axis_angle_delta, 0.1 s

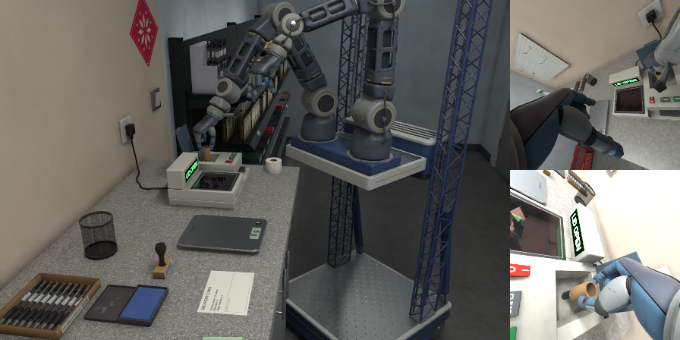R 700 -182 1027, 0 0 -100, 100 -5 0, 14, tips 12 19 104, 13 53 105, 5 38 53, -9 36 47. L 598 8 1243, 0 0 -100, -100 0 0, 55, tips 13 8 104, 13 -83 106, 5 -36 62, -9 -34 55. Camera 1392 1084 1522, -54 -75 -37, -81 58 -1

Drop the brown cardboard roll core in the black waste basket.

right position: -0.1 -0.2 2.1; rotation: -0.73 0.42 -0.54 0.1; gripper: 0.0; thumb: 0.1 1.2 -0.3; index: 0.2 -1.4 -0.5; middle: 0.0 0.0 0.1; ring: 0.0 0.0 0.0
left position: 0.0 0.0 0.0; rotation: -0.45 -0.83 -0.34 0.1; gripper: 5.5; thumb: 0.0 0.1 0.0; index: 0.0 -0.3 -0.1; middle: 0.0 0.0 0.0; ring: 0.0 0.0 0.0
